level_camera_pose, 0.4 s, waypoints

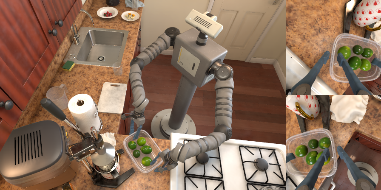R -28 1130 516, -16 90 -40, -54 26 80, 28. L 103 1130 324, -44 90 0, -54 -26 80, 28. Camera 2098, 2 80 59, 100 -3 0
R493783379484590460446526580028 L526783331456590500446474580028

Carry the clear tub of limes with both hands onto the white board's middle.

R493783379484590460447526580009 L526783331456590500446474580002
